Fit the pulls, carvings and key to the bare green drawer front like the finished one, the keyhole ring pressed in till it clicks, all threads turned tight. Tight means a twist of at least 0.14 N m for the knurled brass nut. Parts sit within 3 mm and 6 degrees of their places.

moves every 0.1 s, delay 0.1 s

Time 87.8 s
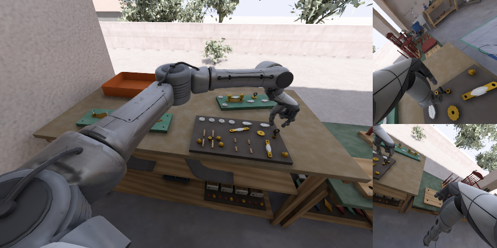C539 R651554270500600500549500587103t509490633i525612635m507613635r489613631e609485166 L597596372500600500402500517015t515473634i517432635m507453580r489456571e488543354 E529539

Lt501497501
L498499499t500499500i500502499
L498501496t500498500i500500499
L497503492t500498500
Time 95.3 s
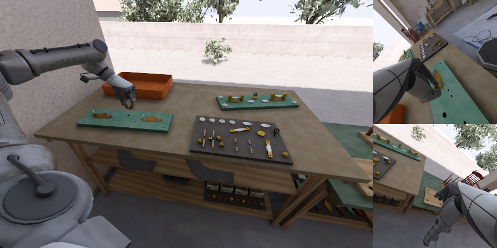C539 R652555270500600500549500587103t509490633i525612635m507613635r489613631e610485166 L424592403504600501401504513002t517462634i518437636m507451568r488454560e381530326 E529539

L446501510t500490497
L448503510t500490498
L456507508500499501500t500491498e511510515
L471512505t500490497
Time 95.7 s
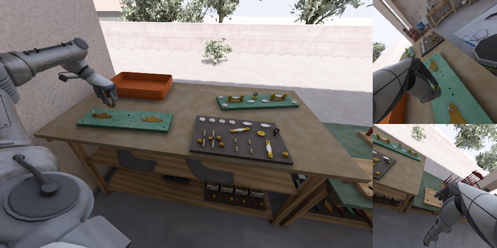C539 R652554270500600500549500587103t509490633i525612635m507613635r489613631e610485166 L401593407505600501401504512002t516462634i518437636m507451568r488454560e384534330 E529539

L486513502t500490497
L496512500t500490497
L499507499t500491497
Lt500491497
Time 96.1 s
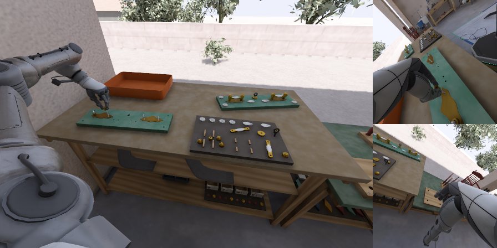C539 R652554270500600500549500587103t509490633i525612635m507613635r489613631e610485166 L395599408504600501401504512001t517462634i518437636m507451568r488454560e385536332 E529539

L501500499t500491497
Lt500491497
Lt500491497
Lt501491497
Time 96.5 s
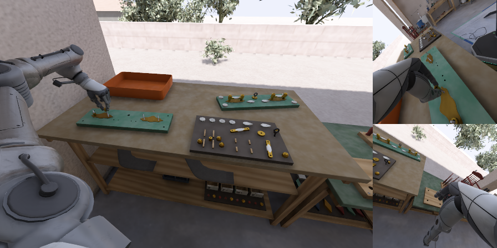C539 R652554270500600500549500587103t509490633i525612635m507613635r489613631e610485166 L395599409504600501401504512002t517462634i518437636m507451568r488454560e385537332 E529539

Lt501491497
Lt501491497
Lt501491497
L502498498t501491497
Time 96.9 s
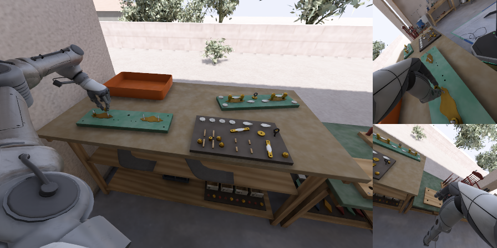C539 R652554270500600500549500587103t509490633i525612635m507613635r489613631e610485166 L395599409504600501401504512001t517462634i518437636m507451568r488454560e385537332 E529539

Lt501491498
hold
hold
Lt501490497
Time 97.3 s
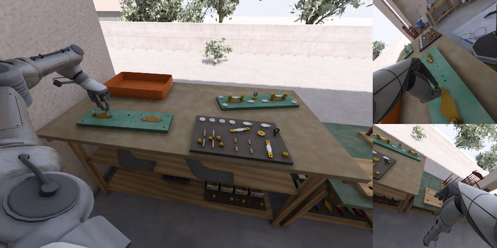C539 R652554270500600500549500587103t509490633i525612635m507613635r489613631e610485166 L395599408504600501401504512002t516462634i518437636m507451568r488454560e385536332 E529539

L501499498
hold
L501499498
hold
L500500498
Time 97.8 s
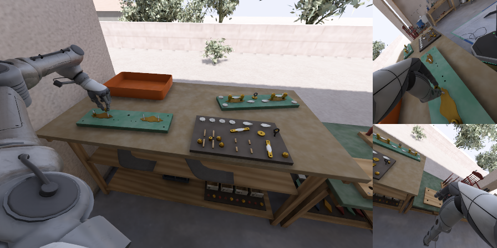C539 R652554270500600500549500587103t509490633i525612635m507613635r489613631e610485166 L396600408504600501401504512001t517462634i518437636m507451568r488454560e385536331 E529539

L500502498
L500503498
L500504499
L501504499
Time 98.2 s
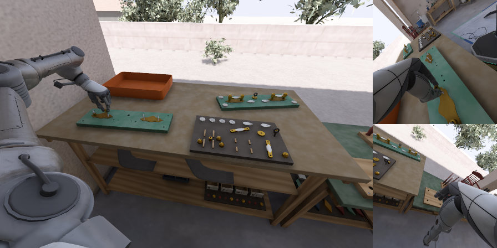C539 R652554270500600500549500587103t509490633i525612635m507613635r489613631e610485166 L396601408504600501401504512001t517462634i518437636m507451568r488454560e384537332 E529539

L501504499
L501504499
L500504499
L500504498
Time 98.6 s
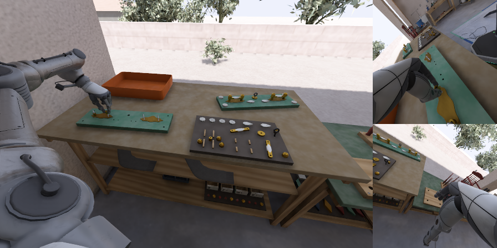C539 R652554270500600500549500587103t509490633i525612635m507613635r489613631e610485166 L396604408504600501401504512001t517462634i518437636m507451568r488454560e385538332 E529539

L500504498
L501504499
L501504499
L500504499
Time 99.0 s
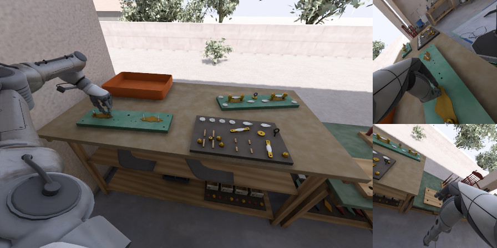C539 R652554270500600500549500587103t509490633i525612635m507613635r489613631e610485166 L396606408504600501401504512001t517462634i518437636m507451568r488454560e385539332 E529539

L500503498
L500503498
L500502498
hold
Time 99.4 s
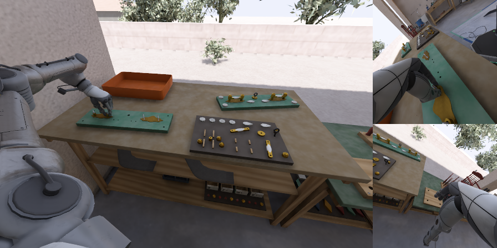C539 R652554270500600500549500587103t509490633i525612635m507613635r489613631e610485166 L396608408504600501401504512001t517462634i518437636m507451568r488454560e385540332 E529539

hold
Lt501492498i501508497
Lt500497499i500503499
Lt500501500i500499500
hold
L501499499t500501500
Li500499500
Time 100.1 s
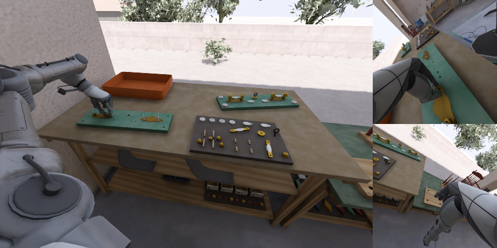C539 R652554270500600500549500587103t509490633i525612635m507613635r489613631e610485166 L396608408504600501401504512004t516463634i518435636m507451568r488454560e385540332 E529539

Lt500502500i500498500
Lt499504500i499496500
Lm500500502r500501502
Lr500501504
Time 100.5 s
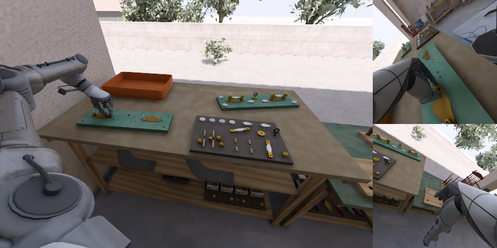C539 R652554270500600500549500587103t509490633i525612635m507613635r489613631e610485166 L396608408504600501401504512009t516467634i517432636m507452568r488454561e385540332 E529539

Lm500500502
L500496499m500500502
L500493499
L500487498m500500502r501501503
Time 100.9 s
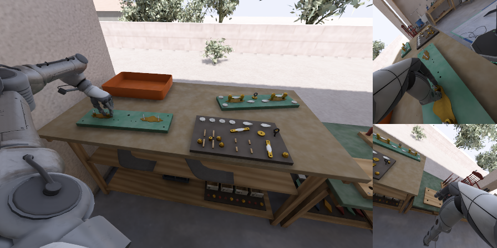C539 R652554270500600500549500587103t509490633i525612635m507613635r489613631e610485166 L396607408504600501401504512010t516468634i517431636m507452571r488455564e385539332 E529539

L500481498m500499504r501502505
L500480499m500501507r500501505
L501482499r500501504
L501488499m499500502
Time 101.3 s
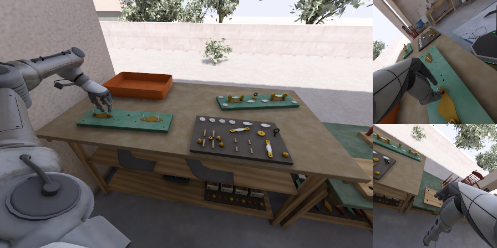C539 R652554270500600500549500587103t509490633i525612635m507613635r489613631e610485166 L396600408504600501401504512010t516468634i517431636m507453577r489456570e384537331 E529539

Lm499500502
L500498499m500500502
hold
Lm500500501
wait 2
Lt499503501i500496501m500500503
Lt498514502i500483502m499497519
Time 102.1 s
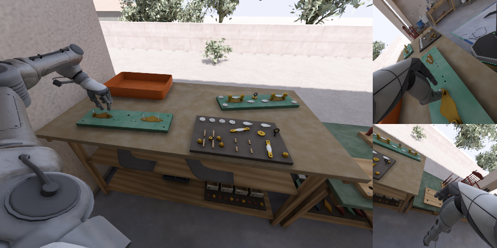C539 R652554270500600500549500587103t509490633i525612635m507613635r489613631e610485166 L396599408504600501401504512010t516468634i517431636m507453580r489457571e384536331 E529539

Lt495529501i502471501m498477543
Lt494535498i505468499m499454548
Lt496528496i505476497m500443531
Lt498515497i507487497m502462509
